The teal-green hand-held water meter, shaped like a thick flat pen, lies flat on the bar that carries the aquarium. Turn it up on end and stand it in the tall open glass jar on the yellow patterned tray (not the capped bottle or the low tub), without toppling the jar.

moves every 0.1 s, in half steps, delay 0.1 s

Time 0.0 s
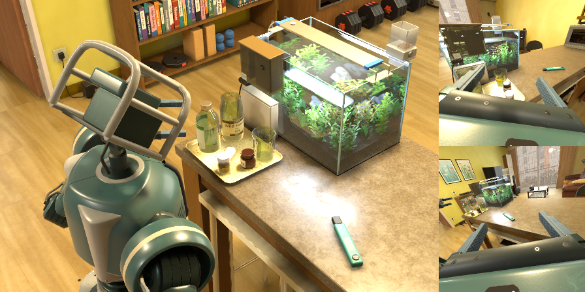C536 R547740431538507592592497462110e469779403 L464745624600507506504526404110e376778564

hold
L516506494502504504500
L539516481504512508497
L567526470506520514500
L585532461509526520497
L593536459509528522500
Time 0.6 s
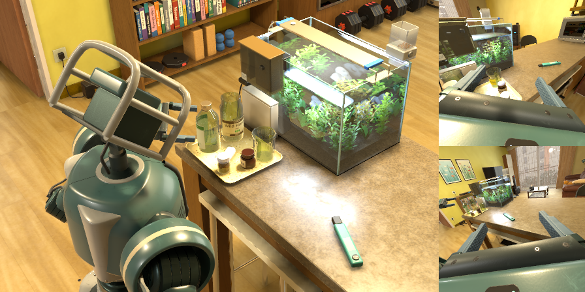C536 R547740431538507592592497462110e469779403 L474748620599514497493529405104e376777569

L595538457509530524497
L595536455509528524500
L595534453509528524497
L595532453509528524500
L593532453509528524497
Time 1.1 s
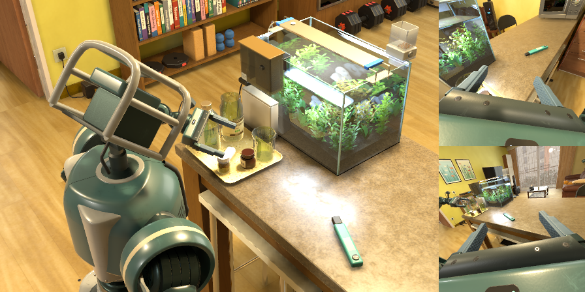C536 R547740431538507592592497462110e469779403 L498758608590535474462532413098e384770593

L591530451509528526500e593462585
L589528451509528526497e610472569
L587526451511528526500e623484546
L586526449511528526497
L586524445511528524500
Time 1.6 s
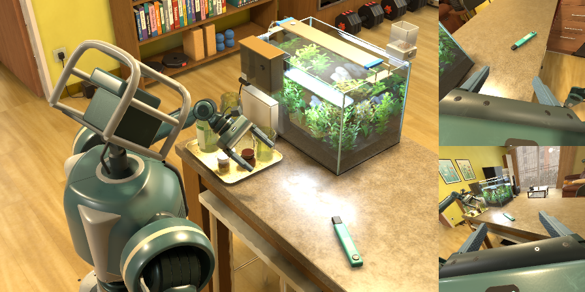C536 R547740431538507592592497462110e469779403 L521766596570557457435527429089e409762613

L584522445509526524500
L584520443511526524500
L584520443511528526500
L580520446511526526500
L580518446513526524500
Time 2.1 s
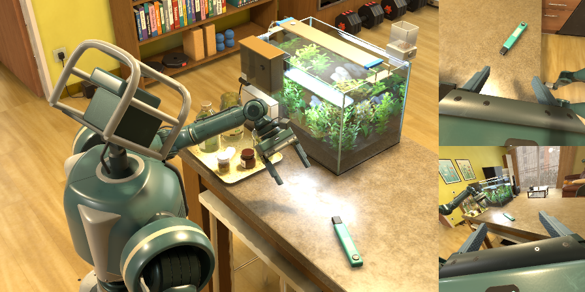C536 R547740431538507592592497462110e469779403 L543772582544574449415515449089e445759611

L574516446513524522500
L569514450513524522500
L555512460511518518500
L541508471508514514500
L525506481504508510500
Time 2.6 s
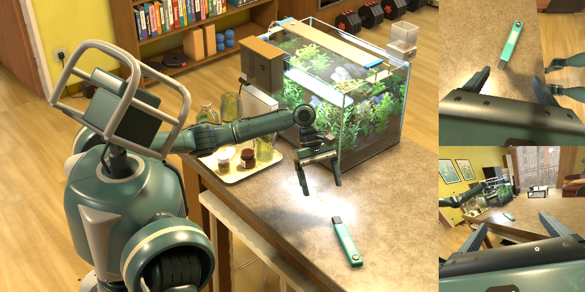C536 R547740431538507592592497462110e469779403 L561776570518585451405502468089e475747597

hold
hold
hold
L500504500
L502524498
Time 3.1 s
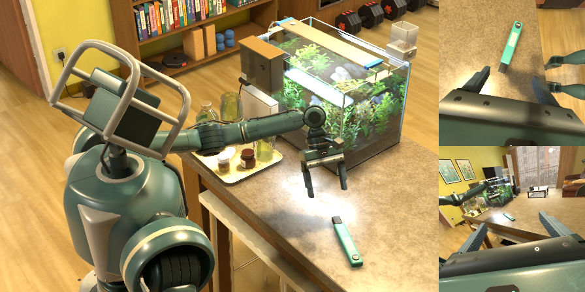C536 R547740431538507592592497462110e469779403 L563776568515587452404500471089e481743593

L504550496
L506572492
L508582486500498500500
L506574486
L504562488
